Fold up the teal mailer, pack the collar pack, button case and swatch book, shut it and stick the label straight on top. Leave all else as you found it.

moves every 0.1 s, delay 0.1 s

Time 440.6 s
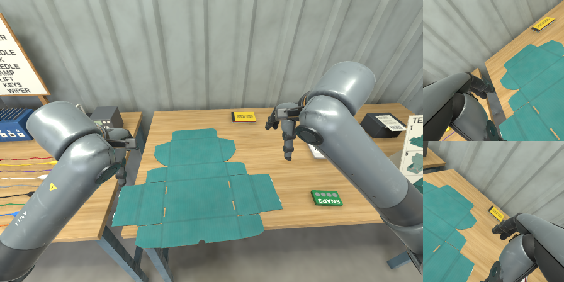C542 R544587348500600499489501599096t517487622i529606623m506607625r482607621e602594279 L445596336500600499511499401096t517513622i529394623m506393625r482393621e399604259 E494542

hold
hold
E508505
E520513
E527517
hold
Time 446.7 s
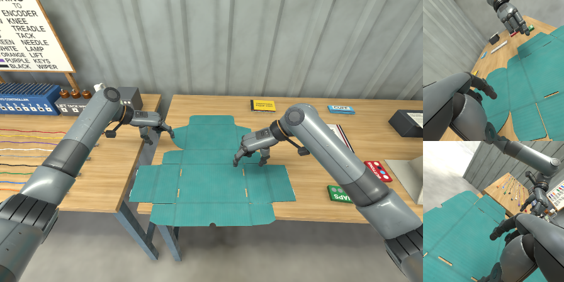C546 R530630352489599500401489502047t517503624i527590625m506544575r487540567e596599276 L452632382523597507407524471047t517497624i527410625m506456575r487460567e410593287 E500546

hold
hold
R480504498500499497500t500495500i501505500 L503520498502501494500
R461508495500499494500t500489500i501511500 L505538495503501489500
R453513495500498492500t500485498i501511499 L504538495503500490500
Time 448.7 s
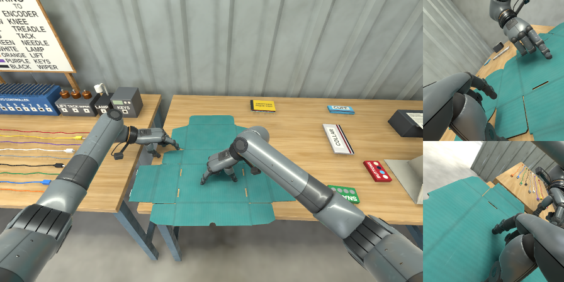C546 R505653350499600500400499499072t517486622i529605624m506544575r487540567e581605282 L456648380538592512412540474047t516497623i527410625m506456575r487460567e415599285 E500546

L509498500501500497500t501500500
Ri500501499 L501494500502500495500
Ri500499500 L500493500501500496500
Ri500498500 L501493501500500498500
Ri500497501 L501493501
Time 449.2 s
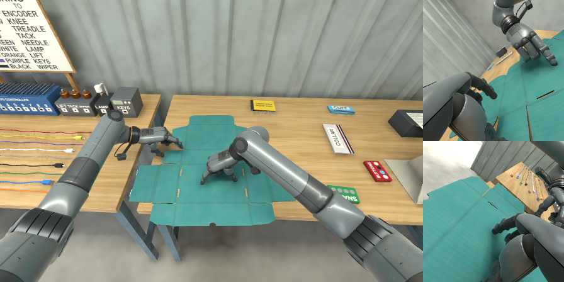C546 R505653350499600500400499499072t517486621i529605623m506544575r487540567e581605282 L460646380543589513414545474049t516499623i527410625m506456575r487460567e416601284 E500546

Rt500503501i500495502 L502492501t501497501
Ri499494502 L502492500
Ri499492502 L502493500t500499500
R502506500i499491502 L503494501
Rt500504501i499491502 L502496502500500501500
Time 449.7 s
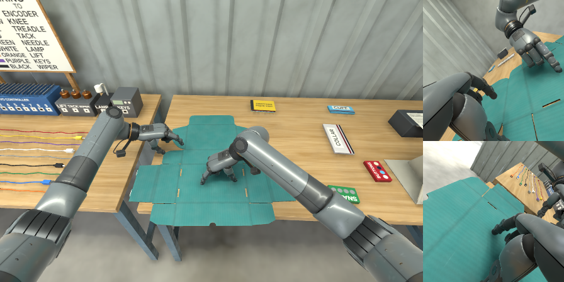C546 R505653350499600500400499499071t517486621i529603624m506544575r487540567e580605282 L461641380543589513415545474046t517496624i527410625m506456575r487460567e415601283 E500546

Ri499490502 L493503502498500506500t500501500
Ri499489503 L485512502496500512500
Rt500505501i499488503 L489519502495500516500
Ri499488503 L497522502495500517500
Rt500504501 L503519503495500516500
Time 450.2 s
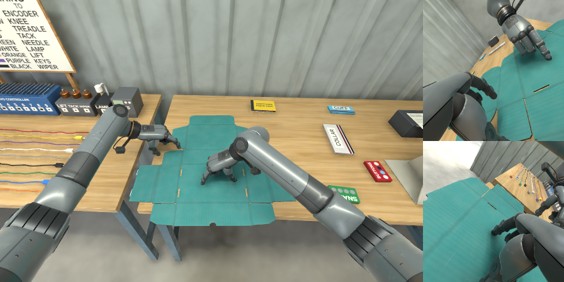C546 R505653350498600500400498499068t517488621i529601625m506544575r487540567e581605282 L457648380523597507407524472047t517497624i527410625m506456575r487460567e415598287 E500546

Rt500501500i499489502 L506514502496500514500
Rt500497499 L508507502498500508500
Rt500494498 L508502501500500501500
L504498500502500493500
L500495499504500486500
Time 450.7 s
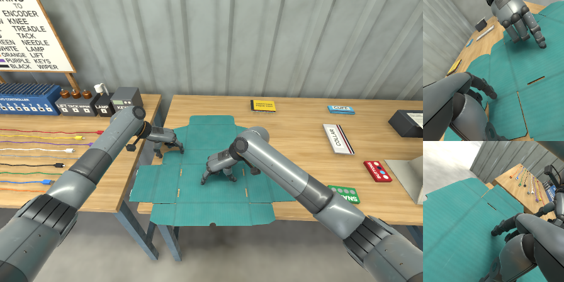C546 R504653350498600500400498499071t517485620i528600625m506544575r487540567e581605282 L459651381512599504405513472047t517497624i527410625m506456575r487460567e417597289 E500546

Rt500501501 L496493499505500483500
Rt500504502 L494493499505500482500
Rt500504502 L494493499505500482500
Rt500503502 L495493500505500482500
Rt500504502 L495493499505500483500
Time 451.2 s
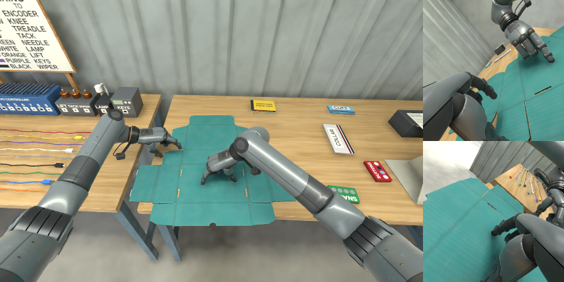C546 R504653350498600500400498499071t517485620i529601625m506544575r487540567e581605282 L458647380543589513414545474047t517497624i527410625m506456575r487460567e416600285 E500546

L495492499505500483500
Rt501505501 L499489499504500486500
Rt501505501 L503488500502500490500
L502492500501500495500
hold
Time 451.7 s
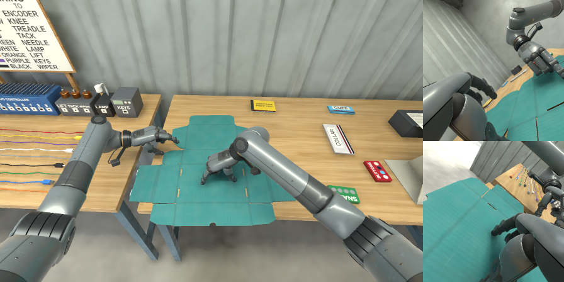C546 R504653350498600500400498499069t517487621i529601625m506544575r487540567e581605282 L458640380564575519429567478047t517497624i527410625m506456575r487460567e417602284 E500546

Rt501504501
hold
Rt500501500
Rt500497499
Rt499494498
hold
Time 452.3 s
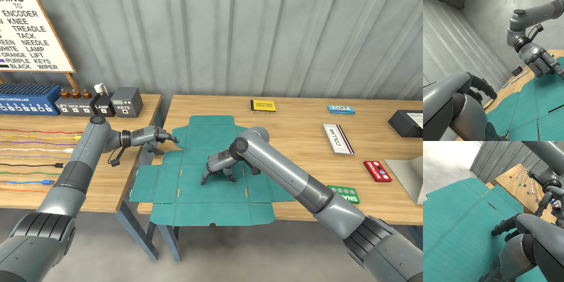C546 R504653350498600500400498499069t517487620i529601625m506544575r487540567e581605282 L458640380564574519429567478047t517497624i527410625m506456575r487460567e417602283 E500546

hold
Rt500502502
Rt501504503 L502499501
L507493501500501501500
Rt501504501 L513487501499501502500e496501496
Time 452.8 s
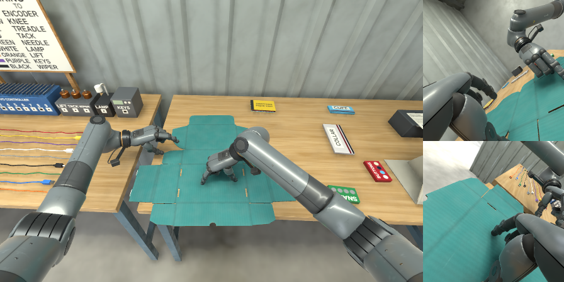C546 R504653350498600500400498499072t517484620i529601625m506544575r487540567e581605282 L458640380564574519429567478047t517497624i527410625m506456575r487460567e417602283 E500546

Rt501505502 L519485501499500504500e496502495
L524486501498500505500e499502496
Rt500505502 L532489502498500506500
L537494502498500507500
Rt500505502 L539500502498500505500
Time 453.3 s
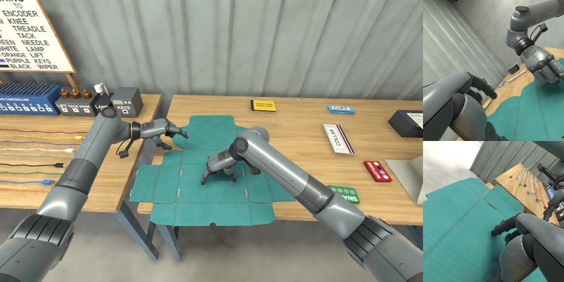C546 R505653350498600500400498499070t517485621i529601625m506544575r487540567e581605282 L469633380558580517423560478047t517497624i527410625m506456575r487460567e417603282 E500546

L536507502
L533516501500499500500
Rt501505502 L527523501501499499500
L518528501
L508520501500500501500
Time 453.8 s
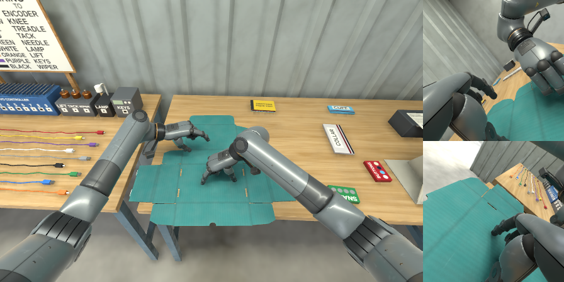C546 R504652350498600500400498499070t517486622i529601625m506544575r487540567e581605282 L487638380554582516421557476047t517497624i527410625m506456575r487460567e424605284 E500546

L500488501498500505500
L492460501497500510500
L482454496497502513500
L473465488497504512500
L467483477497507508500
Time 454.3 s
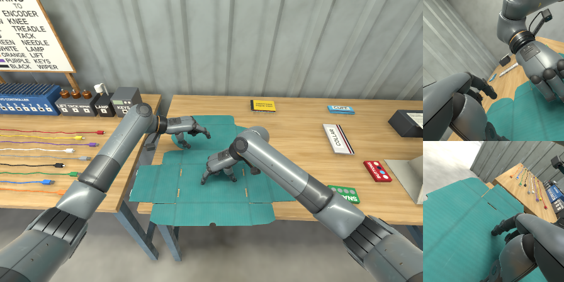C546 R504653350498600500400498499069t517487622i529601625m506544575r487540567e581605282 L485630379544589513414546476047t517497624i527410625m506456575r487460567e420602285 E500546

L463497467498510505500e470496483
Rt500505501 L462502463499512504500
L465503460499512503500
L472506456499510502500
L478509453499507502500
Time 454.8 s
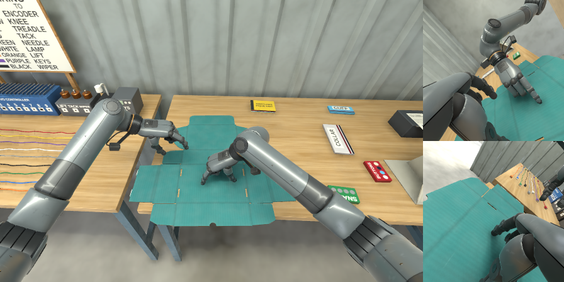C546 R505653350498600500400498499068t517488622i529601625m506544575r487540567e581605282 L466626362535594505407535490047t517497624i527410625m506456575r487460567e405600276 E500546

L485512450498504502500
L492514448
Rt500501500 L495515448499501501500
Rt500498499 L496517450
Rt500496498 L497520453499501502500
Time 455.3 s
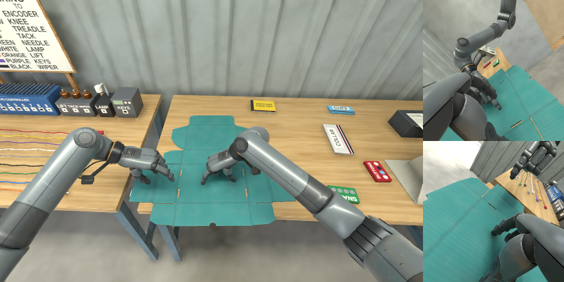C546 R504653350498600500400498499068t517488621i529601625m506544575r487540567e581605282 L458632334532595502405532496047t517497624i527410625m506456575r487460567e395604252 E500546

Rt500495498 L497523461499500502500
L499529478499500503500
Rt500500501 L500530493499501503500
Rt500503502 L501518500
Rt500503502
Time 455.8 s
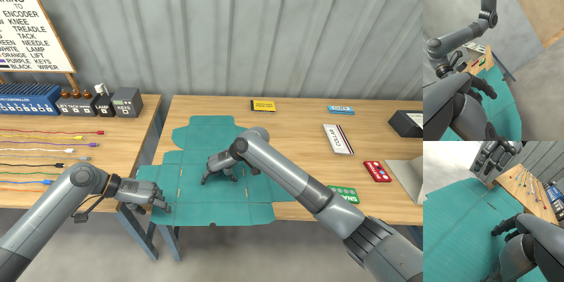C546 R504653350498600500400498499072t517484620i528600625m506544575r487540567e581605282 L457645317528596501404528496047t517497624i527410625m506456575r487460567e393605236 E500546

Rt500503502
hold
Rt500504501
hold
Rt500505501
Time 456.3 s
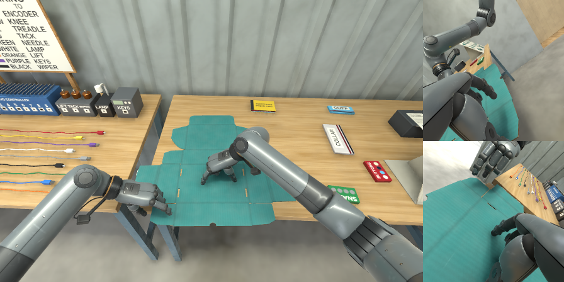C546 R504653350498600500400498499071t517485621i528600625m506544575r487540567e581605282 L457646317528596501404528496047t517497624i527410625m506456575r487460567e393605236 E500546

hold
Rt501503501
L501500502
hold
L500500501
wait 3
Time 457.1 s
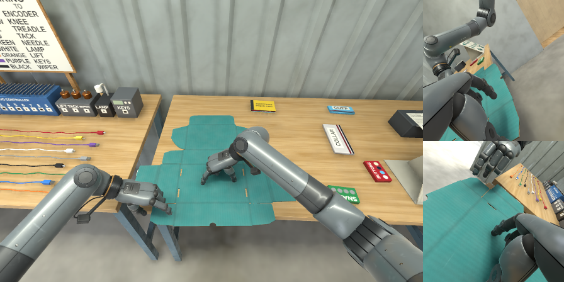C546 R504653350498600500400498499068t517487622i528600625m506544575r487540567e581605282 L457646318528596501404528496047t517497624i527410625m506456575r487460567e393605236 E500546

hold
hold
hold
hold
hold
Rt501503500
Rt501504500
hold
Rt501505501
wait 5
Rt500503501
hold
hold
hold
hold
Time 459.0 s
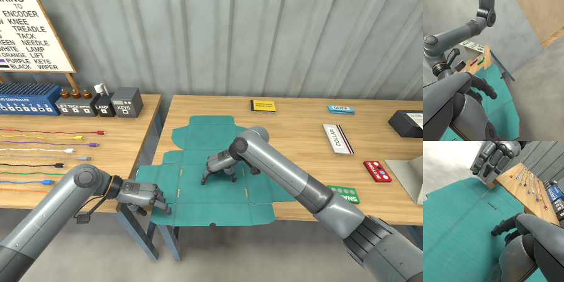C546 R504653350499600500400499499066t517490622i528600625m506544575r487540567e581605282 L457646318528596501404528496047t517497624i527410625m506456575r487460567e393605236 E500546

hold
hold
hold
Rt500502500
hold
hold
Rt500503501
hold
hold
hold
hold
Rt500502500
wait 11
L500512501500499497500
L500523502500499494500
L504520502500500492500
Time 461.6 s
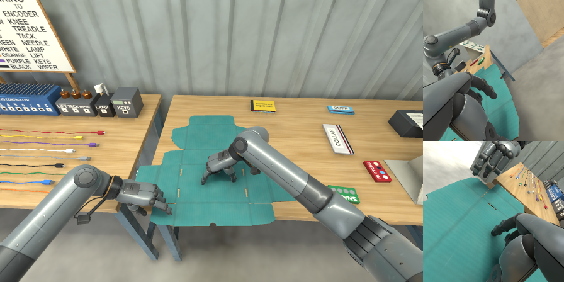C546 R504653350499600500400499499066t517490622i528600625m506544575r487540567e580605282 L457648318529596502405529496047t517497624i527410625m506456575r487460567e394605235 E500546

L508509501501500491500
L505497501500500489500
L498488501500500486500
L495484501501500485500
L495484500501500486500
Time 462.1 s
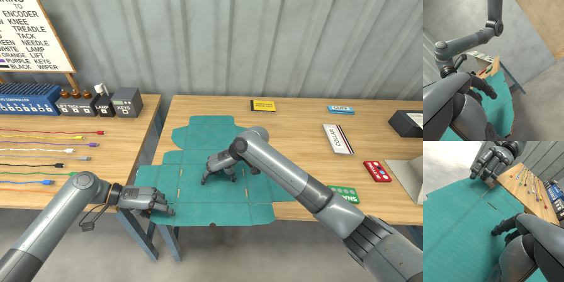C546 R505653350499600500400499499066t517490622i528600625m506544575r487540567e581605282 L459650318548588502412548496048t517498624i527410625m506456575r487460567e398609234 E500546

L498484501500501487500t500498500
L500484501500501489500
L505483501500500494500
L510483501
L515484502
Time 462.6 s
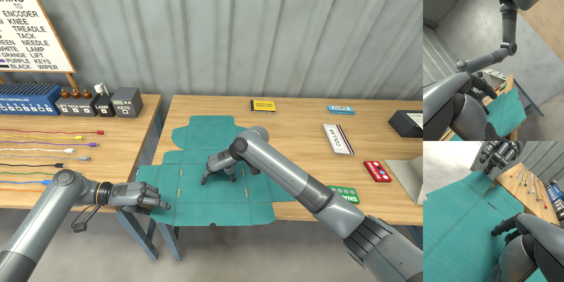C546 R505653350499600500400499499066t517490622i528600625m506544575r487540567e581605282 L459640318565576503424565497048t517497624i527410625m506456575r487460567e400611232 E500546

L520485504499500502500
L528486506499500506500t500498500
L535490507500500509500
L539497508500500507500
L539503508500500504500
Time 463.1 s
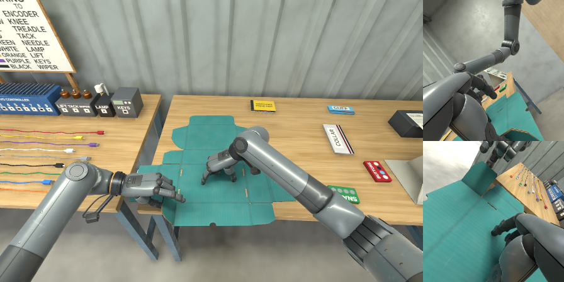C546 R505653350499600500400499499065t517490622i528600625m506544575r487540567e581605282 L474633320558582502418558497047t517497623i527410625m506456575r487460567e400611239 E500546

L537512506500500500500
L533520503
L523527501
L512526501
L502498501500499504500t499500500
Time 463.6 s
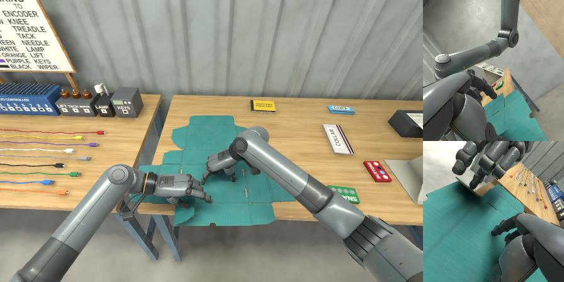C546 R504653350499600500400499499065t517490622i528600625m506544575r487540567e580605282 L490640322557582502418557497046t517496623i527410625m506456575r487460567e406615243 E500546

L495466502500499509500
L486455505500500512500t500501500
L477460510499500513500t500501500
L470475523499500510500
L467489535500500505500
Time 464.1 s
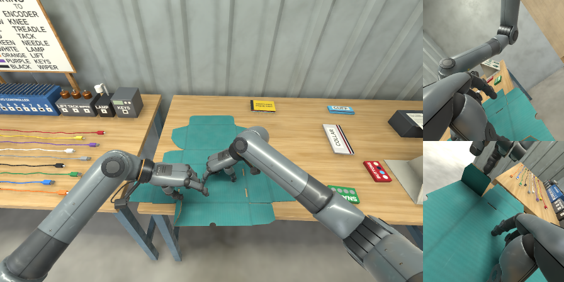C546 R504653350499600500400499499065t517490622i528600625m506544575r487540567e580605282 L484627324543590502410543496046t516496624i527410625m506456575r487460567e400609249 E500546

L466496541500500503500
L467498542499500503500
L469500544499500503500
L472503545500499503500
L478509547500494502500
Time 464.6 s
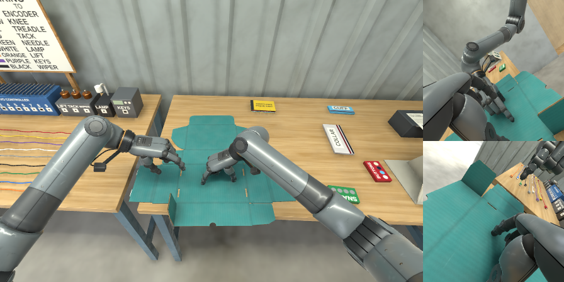C546 R505653350499600500400499499065t517490622i528600625m506544575r487540567e581605282 L466624344536593501407536496046t516496624i527410625m506456575r487460567e398602264 E500546

L484514548500490501500
L489517549501489500500
L492520549501489500500
L494526546501489500500
L495531539501490499500
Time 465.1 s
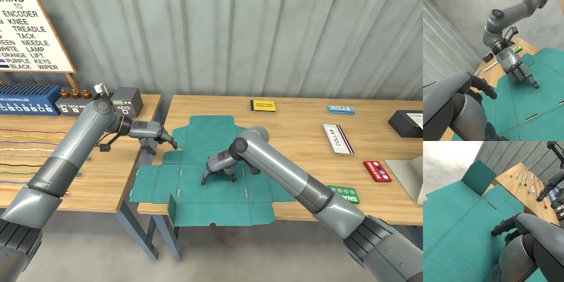C546 R505653350499600500400499499065t517490622i528600625m506544575r487540567e581605282 L457632370534594506408535482046t516496624i527410625m506456575r487460567e406598279 E500546

L496533523501494499500
L498533509501497498500
L500526502
L500517501
L500509501
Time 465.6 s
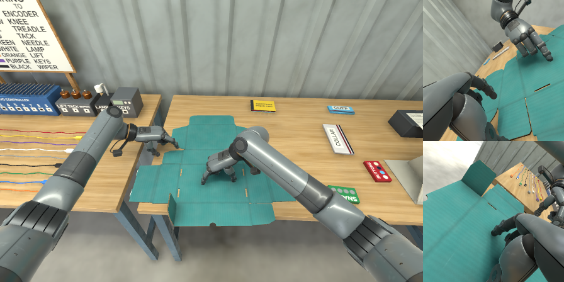C546 R505653350499600500400499499065t517490622i528600625m506544575r487540567e581605282 L455647381536593510411538473046t516496624i527410625m506456575r487460567e414598286 E500546

hold
L500503500t500501500
hold
L500503501500500500500
hold
Lt500502500
Lt500502500
hold
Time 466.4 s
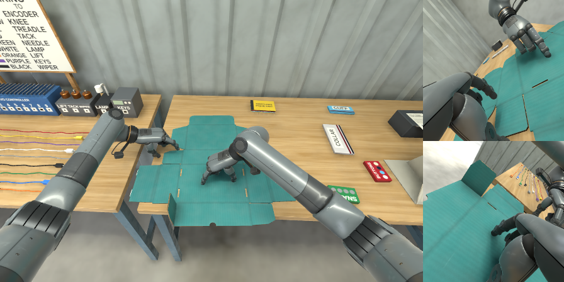C546 R504653350499600500400499499065t517490622i528600625m506544575r487540567e580605282 L455649381536593511411537473046t517496624i527410625m506456575r487460567e415598286 E500546

hold
Lt500502500
L500503500t500503500
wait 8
Lt501504499
hold
hold
hold
hold
hold
Lt501503500
hold
Lt501502500
hold
hold
Lt501502500
Lt501501500
hold
hold
hold
hold
hold
hold
hold
Rt501502500 Lt501501501
Lt501500501
hold
hold
L502501500500500498500t501501500
L505500500501500496500
L508500500
